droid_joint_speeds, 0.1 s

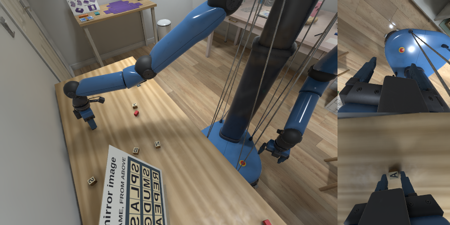R joints 50 49 40 3 -83 -27, 497 -695 813, 10 -4 -99, -39 -92 0, 38. L joints -5 -40 100 0 -60 1, 134 211 575, 0 0 -100, -8 -100 0, 94. Torso joints 627. Base. Camera 703 -89 1448, -54 -33 -77, -46 88 -6

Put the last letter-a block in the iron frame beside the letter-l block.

[0.00, 0.01, -0.03, 0.00, 0.03, 0.00, 0.60, 0.00, 0.00, 0.00, 0.00, 0.00, 0.00, 0.00, 0.000, 0.000, 0.000, 0.00]
